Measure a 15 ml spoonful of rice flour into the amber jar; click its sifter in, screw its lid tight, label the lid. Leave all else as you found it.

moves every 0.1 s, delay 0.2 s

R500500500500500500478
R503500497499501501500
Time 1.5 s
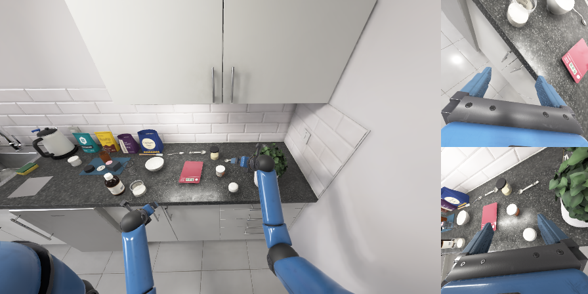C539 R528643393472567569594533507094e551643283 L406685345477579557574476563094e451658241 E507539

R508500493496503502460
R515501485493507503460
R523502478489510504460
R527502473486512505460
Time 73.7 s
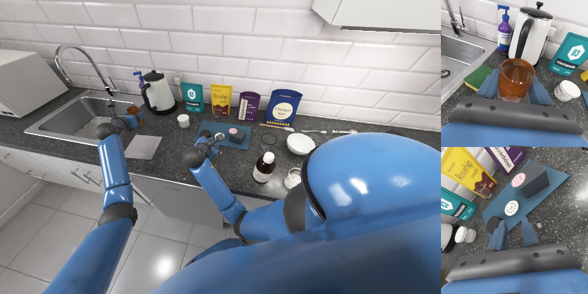C550 R494633370527555579573542446031e525651282 L393617405499534594600500501060e422622279 E471550

R500493500e500493500 L500492500e500492500
R500487500e501487499 L500487500e500486500
R501483499e501482499 L501482499e500482500
R501479499e500480500 L501479499e500480500
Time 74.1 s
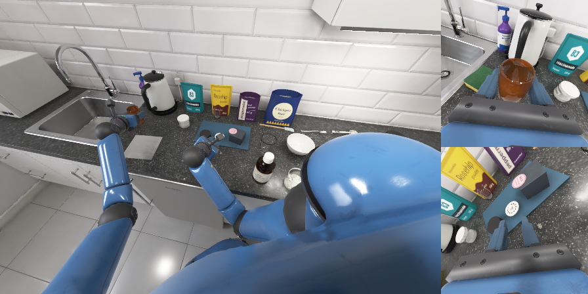C550 R494633370527555579573542446031e524651283 L393616405499534594600500501060e422622280 E471550

R500475499e498478502 L500475499e499478501
R500474500e498479502 L500474500e499478501
R500477500e499480501 L500477500e499479501
R500480500e500480500 L500479500e500480500
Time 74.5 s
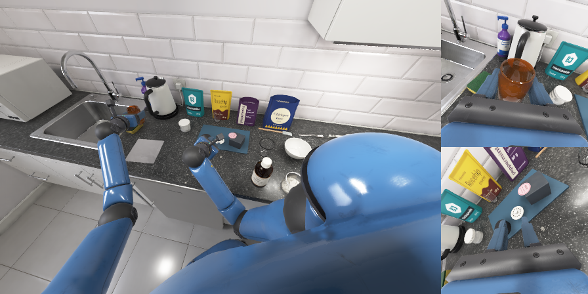C550 R494632370527555579573542446031e524651283 L393615405499534594600500501060e422622280 E471550

R500480500e500480500 L500479500e500480500
R500479500e500480500 L500478500e500480500
R500480499e501480500 L500480499e500480500
R500480499e501480499 L500480499e500480500
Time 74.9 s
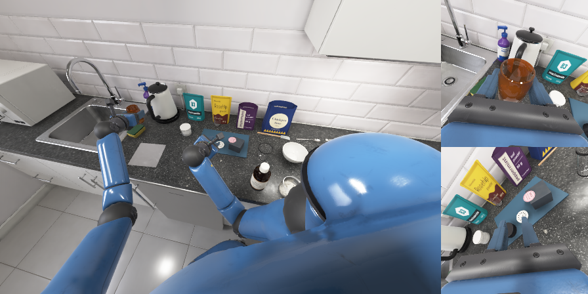C550 R494631370527555579573542446031e524650283 L393615405499534594600500501060e422621280 E471550

R500479500e500480500 L500478500e500479500
R500480500e500480500 L501479500e500480500
R501480500e501480500 L501480500e500480500
R501479500e500480500 L500479499e500480500
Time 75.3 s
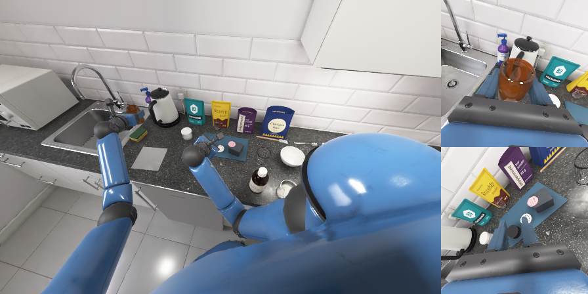C550 R494631370527555579573542446031e523650283 L393615405499534594600500501060e422621280 E471550

R500479500e500480500 L500479499e499480500
R500480499e500480500 L500480500e500480500
R500481499e501480499 L500480500e500480500
R500481500e501480499 L501480500e500480500
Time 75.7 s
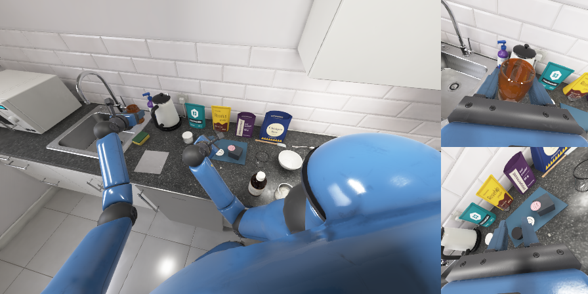C550 R494631370527555579573542446031e523650283 L393615405499534594600500501060e422621280 E471550

R500480500e500480500 L501479499e500480500
R500480499e500480500 L500480499e500480500
R500480499e501480500 L500480500e499480500
R500482500e502481499 L500482500e500481499
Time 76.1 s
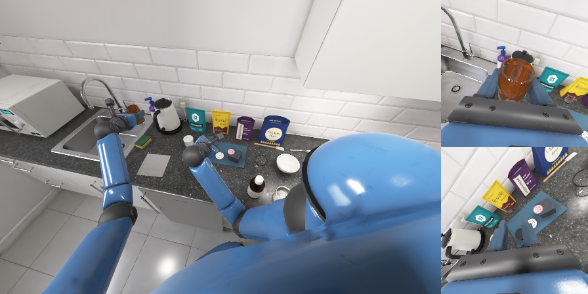C550 R494631370527555579573542446031e524650283 L393615405499534594600500501060e422621280 E471550

R500486500e503482497 L500486499e500483499
R501492500e503489498 L500492499e500489499
hold
hold
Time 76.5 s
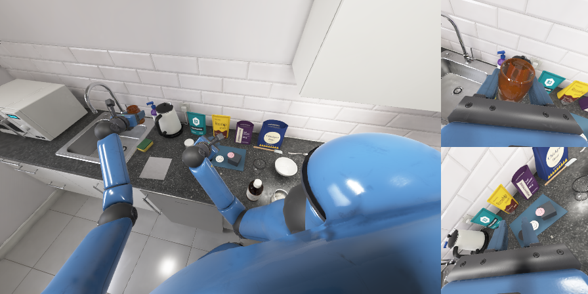C550 R494633370527555579573542446031e524651283 L393616405499534594600500501060e422622280 E471550

hold
hold
hold
R501501502499501501500 L504504498500502500500
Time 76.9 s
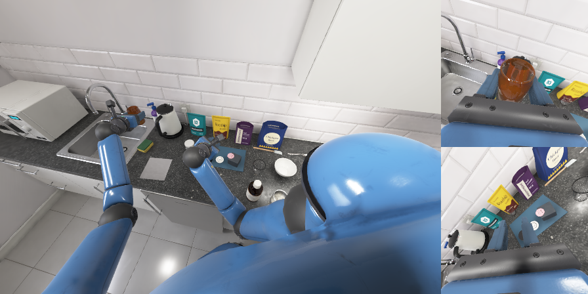C550 R494633370527555579573542446031e525651282 L393617405499534594600500501060e422622279 E471550

R502505505497502501500 L509510496500503500500
R503510509495503501500 L514518493500504500500
R503514513493504502500 L520525491500506500500
R502520517491505503500 L524532489500508500500
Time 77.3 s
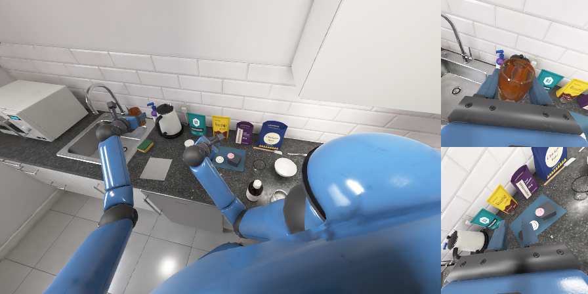C550 R494634372528557577572541444031e524650284 L395619405501534594600500499060e422623279 E471550

R502525520489506504500 L526536487500509500500
R501529521487505505500 L527537486501509500500
R499532521486504506500 L528537486501509500500
R498534519484504508500 L529537486500509500500
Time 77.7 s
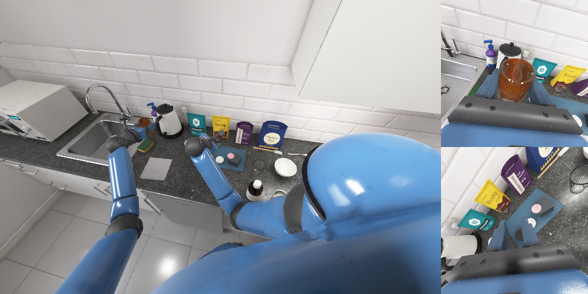C550 R495643379531568567565536433031e521648290 L405633400511534593599500488060e426631272 E471550

R497535516484503509500 L528537487500509500500
R497536513484503510500 L528537487500509500500
R498538511483504511500 L528537486500509500500
R501538508483505512500 L528537485499509500500
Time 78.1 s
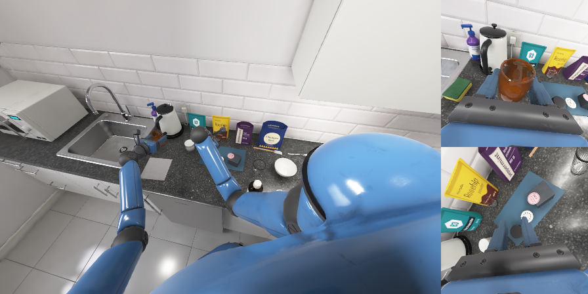C550 R494659388526585547558525422031e519644301 L417650394524534591597500475060e430637265 E471550

R503537506484506512500 L528537485500509500500
R506534503485507511500 L528537486500509500500
R508531501487507510500 L527537486500509500500
R508526500489507508500 L525536486500509500500
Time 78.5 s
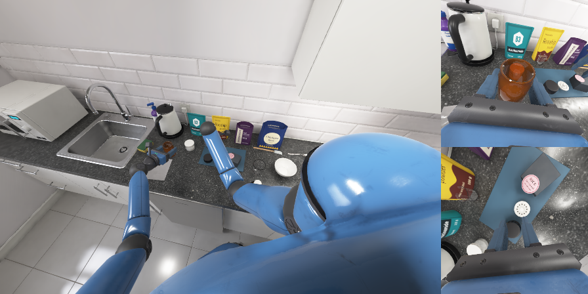C550 R494676392513597521548513413031e521640310 L430666387536534587592500462060e433641260 E471550

R508520499492507506500 L523535488500508500500
R507513499495505504500 L517531491500506500500
R505508499496503502500 L511527494
R502503499 L505521496499502500500
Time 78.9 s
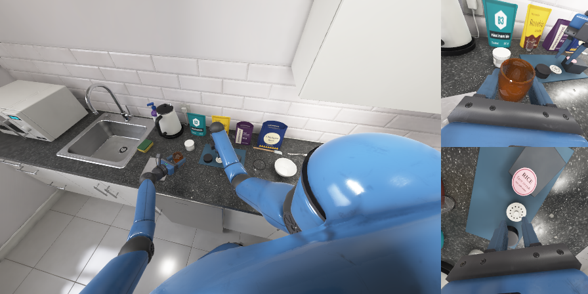C550 R498688392502600503537502407031e524638315 L441683382547534582587500450060e434641260 E471550

L501515498
L499508500500500500500
L500504500
hold
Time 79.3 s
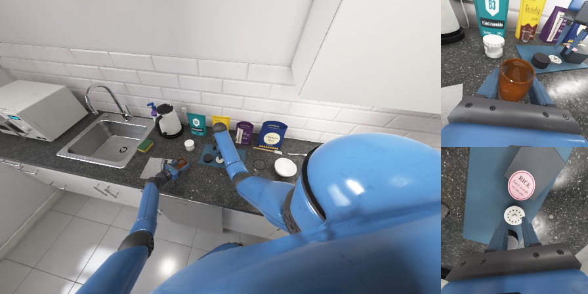C550 R499690392500600500534500406031e525637316 L444693380550534579585500447060e434639263 E471550

hold
hold
hold
hold
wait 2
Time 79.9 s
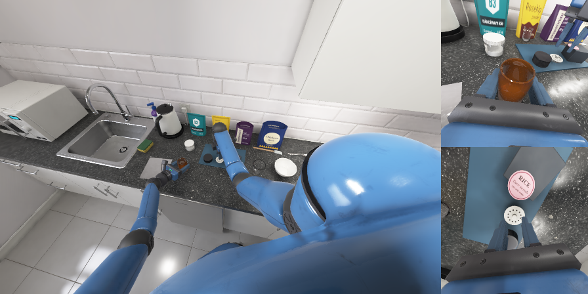C550 R499690392500600500534500406031e525637316 L444694380550534580585500447060e434639264 E471550

L500500500
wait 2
R500503500
R500506500
R501510500
R501514500
R500516500
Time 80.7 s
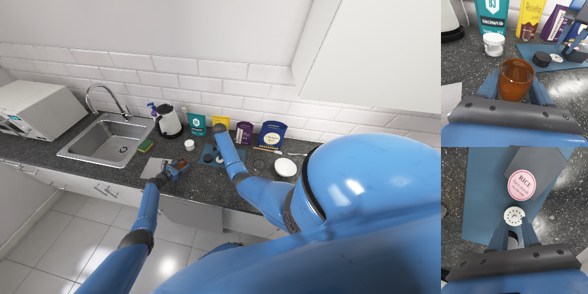C550 R499692392500600500534500406031e525637316 L444694380550534580585500447060e434638264 E471550

R500515500
R500511500
R500507500
R500503500
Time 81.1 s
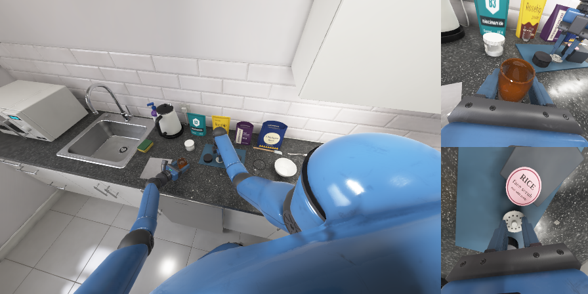C550 R499699392500600500534500406031e525637316 L444694380550534580585500447060e434638264 E471550

hold
hold
R500500500500500501469
hold
hold
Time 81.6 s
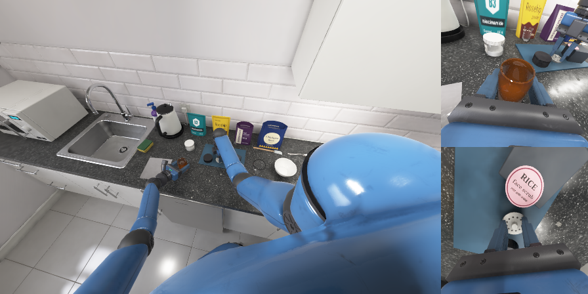C550 R499700392500600500534500406031e525637316 L444694380550534580585500447060e434638264 E471550

hold
hold
hold
hold
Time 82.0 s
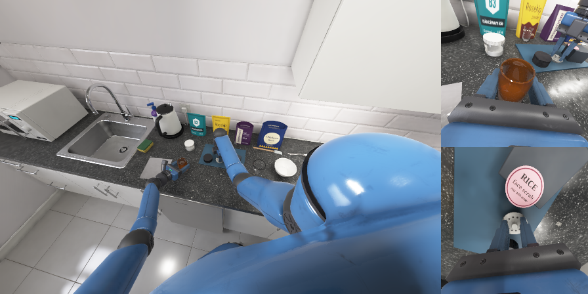C550 R499700392499600500534500406018e525637316 L444694380550534580585500447060e434638264 E471550

hold
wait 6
R500495501
R499489501500500499500
R496479504
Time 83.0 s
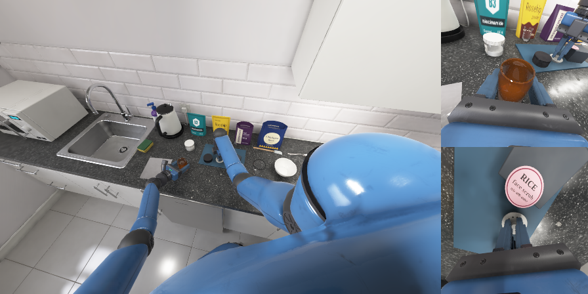C550 R499700392499600500534500406011e525637316 L444694380550534580585500447060e434638264 E471550

R491469507500500499500
R480463509499498498500
R470462508497495498500
R459465503497490499500
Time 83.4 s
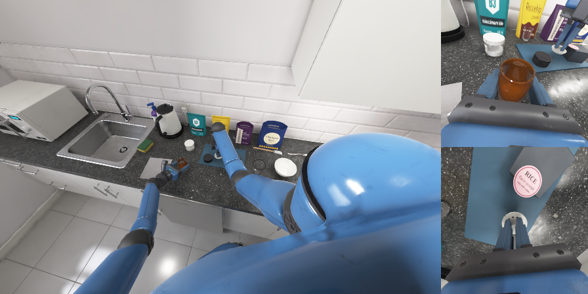C550 R496689394501600500534500406011e524636318 L444694380550534580585500447060e434638264 E471550

R451471496498486500500
R447478488498482501500
R445485481498479502500
R445492476499477502500
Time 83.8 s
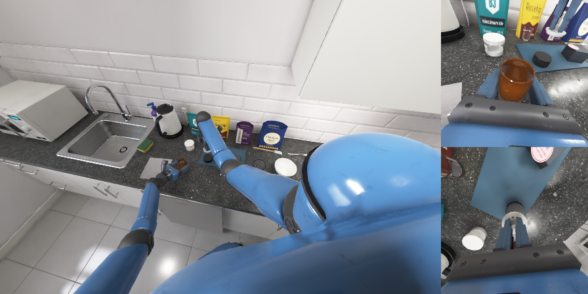C550 R477675394503600497550496414011e514627325 L444694380550534580585500447060e434638264 E471550

R446498473500476502500 L500501500
R452503474502476502500
R459507476503478502500
R470509482503483502500
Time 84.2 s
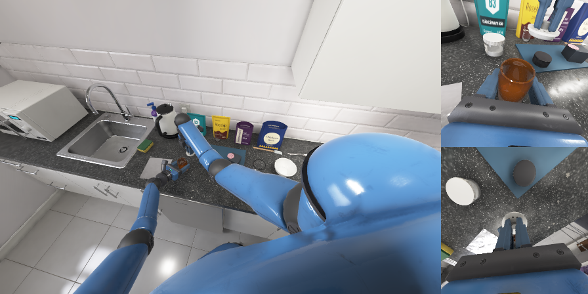C550 R453672384502600496578496437011e502622323 L444694380550534580585500447060e434638264 E471550

R482507489502489501500
R492504495501495501500
hold
hold
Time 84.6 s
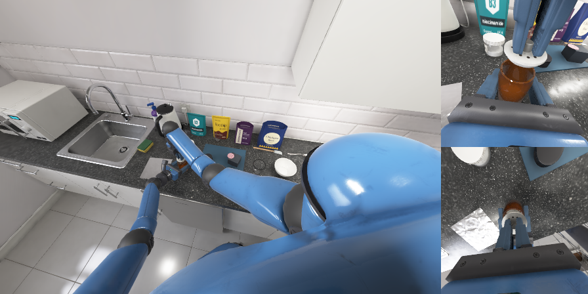C550 R442676377500600501590500456011e496623318 L444694380550534580585500447060e434638265 E471550

hold
hold
R500506500
R499512500499500499500
R499515501
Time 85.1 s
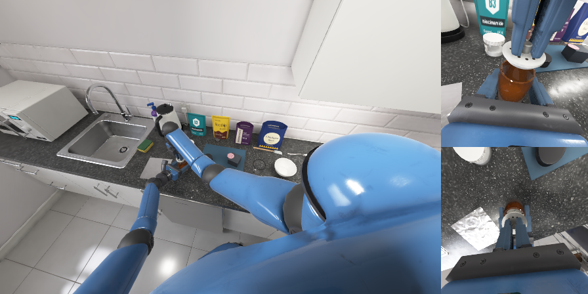C550 R442676377500600501590501456011e496623317 L444694380550534580585500447060e434638264 E471550

R499516501
R500515500
R500513500
R501516500
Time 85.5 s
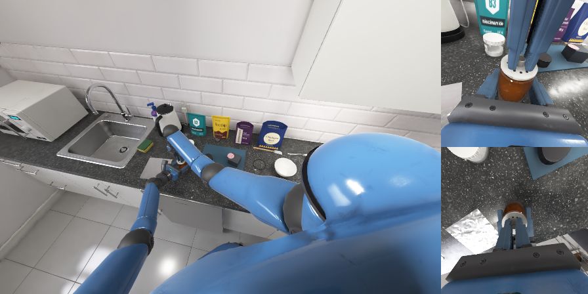C550 R441682377501600500590499456011e495622318 L444694380550534580585500447060e434638264 E471550

R501520500
R501521500
R500519500
R500513500
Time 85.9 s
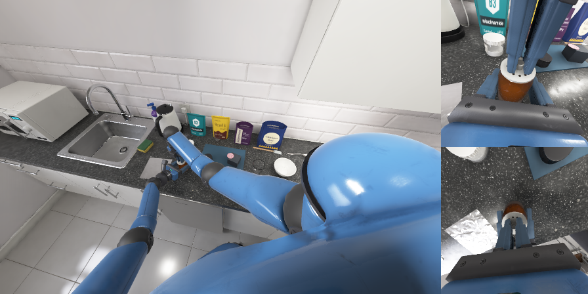C550 R441683378500600500590500456012e494621320 L443694381550534580585500447060e433637267 E471550

R500506500
R500499500
R500494500
R500493500
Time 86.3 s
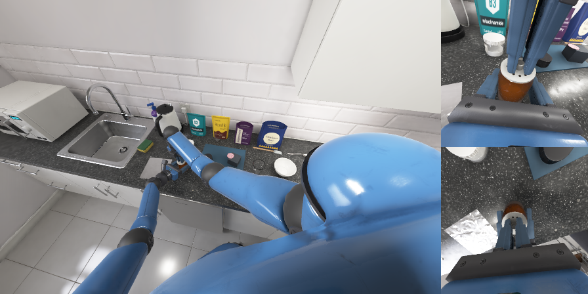C550 R441683377500600500590500456011e495622319 L444694381550534580585500447060e433638265 E471550

L500501499
hold
hold
R500498499
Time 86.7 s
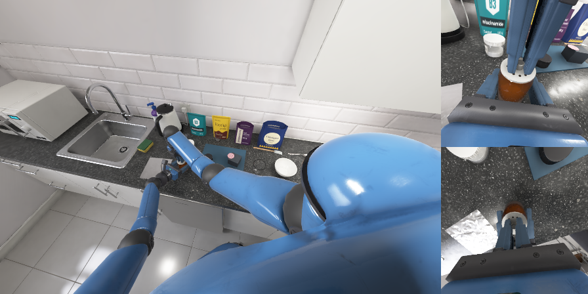C550 R442682377500600500590500456011e496622317 L444693380550534580585500447060e434638264 E471550

R500501500499500500529
R500501500
R500500500500500500500
hold
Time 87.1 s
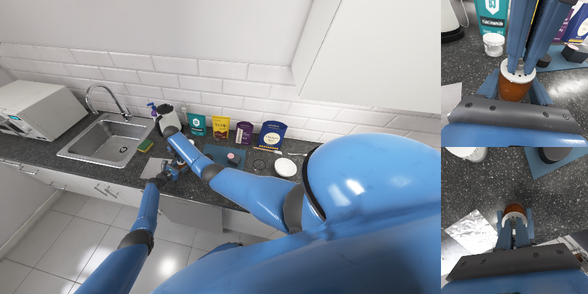C550 R441683376500600500590500456011e495622318 L444694380550534580585500447060e434638264 E471550

hold
R500500500
hold
hold
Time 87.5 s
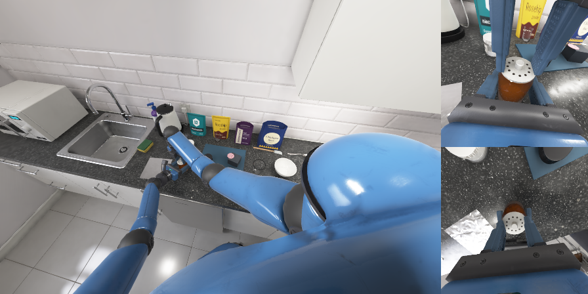C550 R441683377500600500590500456040e495622318 L444694380550534580585500447060e434638264 E471550

R500494501501500500500
R501488504502500500500
R505482510505500500500
R511477517507499499530
R522479523507496498500
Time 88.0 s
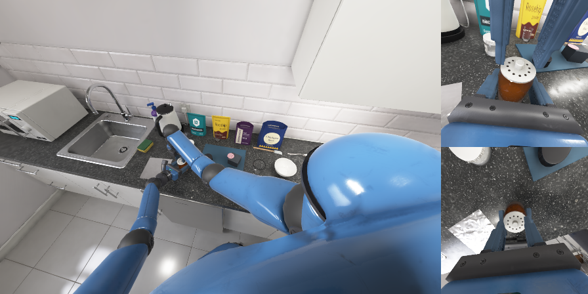C550 R442679378500600502590501456040e495622318 L444694380550534580585500447060e434638264 E471550

R534485525505493498537
R545497520499489498500
R551507515494486497500
R551517510492484499500
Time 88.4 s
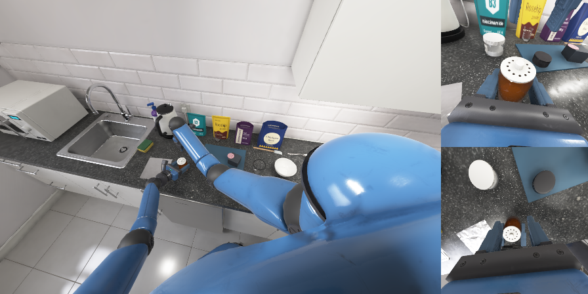C550 R454671388502599511593502464060e500625319 L444694380550534580585500447060e434638264 E471550

R547525505491482501500
R537529504494484501500
R524529505497487501500
R512524505500491501500
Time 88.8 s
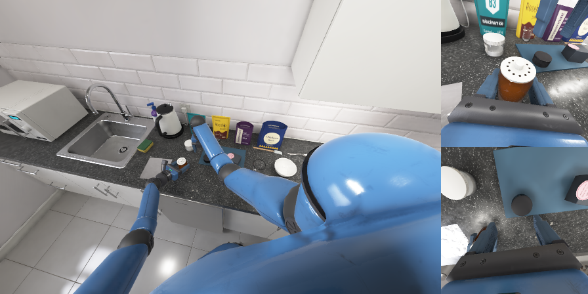C550 R473678391501600500599499485077e511629322 L444694380550534580585500447060e434638264 E471550

R503516505502495501500
R500508503502498500500
hold
hold
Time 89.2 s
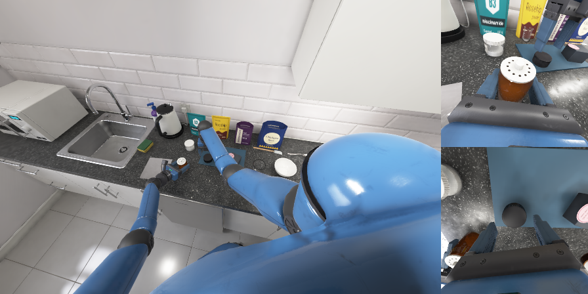C550 R480689393500600499600500500077e515630322 L444694380550534580585500447060e434638264 E471550

hold
hold
R499503500
R499507500
R499512500
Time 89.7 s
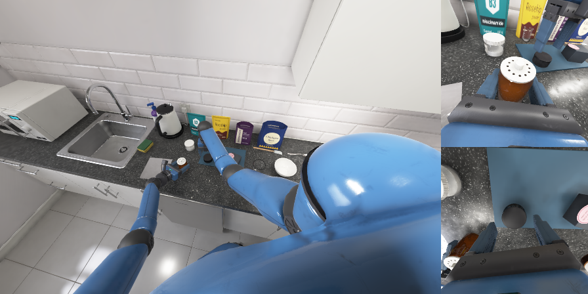C550 R480689394500600500600500500077e515630322 L444694380550534580585500447060e434638264 E471550

R499516500
R500518500
R500518501501500500500
R500513501
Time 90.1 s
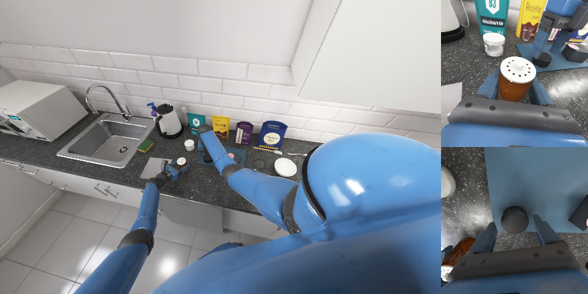C550 R479695394500600500600500500077e515630322 L444694380550534580585500447060e434638264 E471550

R499508500
R499504500
hold
hold
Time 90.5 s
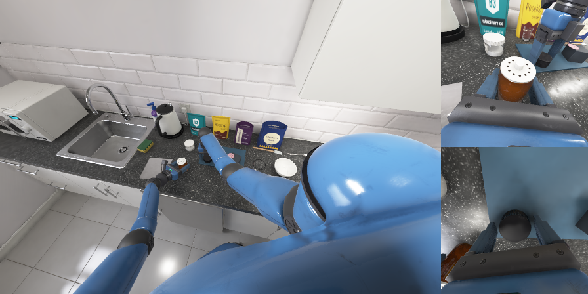C550 R479701394500600500600500500077e514629323 L444694380550534580585500447060e434638264 E471550

R500500500500500500460
R500500500500500500460
R500500500500500500460
hold
R500500500500500500460
R500500500500500500490
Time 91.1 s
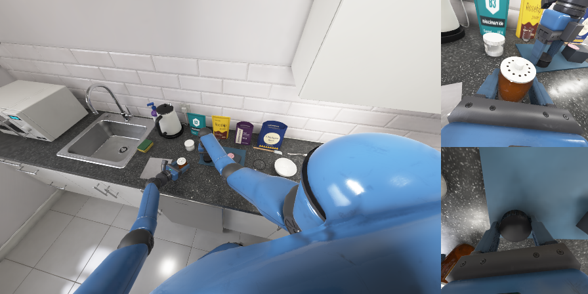C550 R479701394500600500600500500059e514629323 L444694380550534580585500447060e434638264 E471550

R500500500500500500490
R500500500500500500490
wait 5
R500495500
R500489500
R495481500500499501500
R487474501500497501500
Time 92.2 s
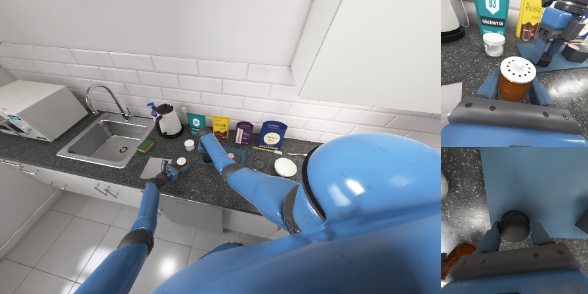C550 R479699394500600501600500500058e514629323 L444694380550534580585500447060e434638264 E471550

R476467502501494501500
R467463502503491502500
R460464499504489502500
R456467495503487501500
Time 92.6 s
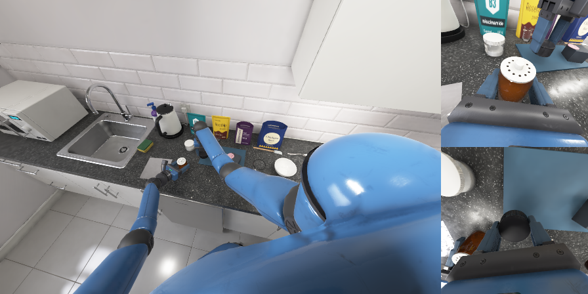C550 R471687394498600502600502507058e512628323 L444694380550534580585500447060e434638264 E471550

R455474486502484500500
R457483478500483499500
R464495472498485498500
R473503469497487497500
